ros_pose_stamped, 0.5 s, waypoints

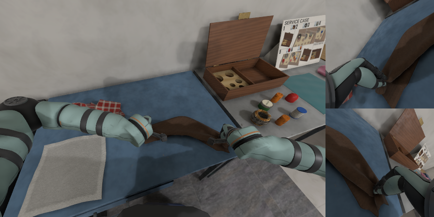R 428 -228 805, 0 0 -100, 94 -33 0, 0, tips 12 34 105, 17 38 104, 3 43 106. L 458 78 805, 0 0 -100, -100 -6 0, 0, tips 10 -32 105, 19 -40 105, 2 -42 106. Base. Head 2 38. Camera 191 3 1284, 64 3 -77, 3 -100 -1
right_pose: {position: {x: 0.4279, y: -0.2276, z: 0.8052}, orientation: {x: -0.817, y: -0.577, z: -0.002, w: 0.001}}
right_gripper: {position: 0.0000}
right_thumb: {thumb_x: 0.0116, thumb_y: 0.0342, thumb_z: 0.1055}
right_index: {index_x: 0.0166, index_y: 0.0383, index_z: 0.1041}
right_middle: {middle_x: 0.0033, middle_y: 0.0430, middle_z: 0.1060}
left_pose: {position: {x: 0.4582, y: 0.0782, z: 0.8048}, orientation: {x: -0.729, y: 0.685, z: 0.000, w: 0.002}}
left_gripper: {position: 0.0000}
left_thumb: {thumb_x: 0.0104, thumb_y: -0.0324, thumb_z: 0.1051}
left_index: {index_x: 0.0189, index_y: -0.0403, index_z: 0.1049}
left_middle: {middle_x: 0.0021, middle_y: -0.0424, middle_z: 0.1060}
base: {forward: 0.0000, left: 0.0000, turn_left: 0.000}
head: {pan: 0.036, tilt: 0.663}

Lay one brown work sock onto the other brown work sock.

right_pose: {position: {x: 0.4268, y: -0.2276, z: 0.8039}, orientation: {x: -0.817, y: -0.577, z: -0.001, w: 0.001}}
right_gripper: {position: 0.0332}
right_thumb: {thumb_x: 0.0132, thumb_y: 0.0161, thumb_z: 0.1038}
right_index: {index_x: 0.0182, index_y: 0.0662, index_z: 0.1050}
right_middle: {middle_x: 0.0031, middle_y: 0.0626, middle_z: 0.1057}
left_pose: {position: {x: 0.4565, y: 0.0783, z: 0.8032}, orientation: {x: -0.729, y: 0.685, z: 0.001, w: 0.001}}
left_gripper: {position: 0.0338}
left_thumb: {thumb_x: 0.0133, thumb_y: -0.0154, thumb_z: 0.1049}
left_index: {index_x: 0.0173, index_y: -0.0629, index_z: 0.1047}
left_middle: {middle_x: 0.0033, middle_y: -0.0617, middle_z: 0.1058}
base: {forward: 0.0002, left: -0.0001, turn_left: 0.000}
head: {pan: 0.035, tilt: 0.661}
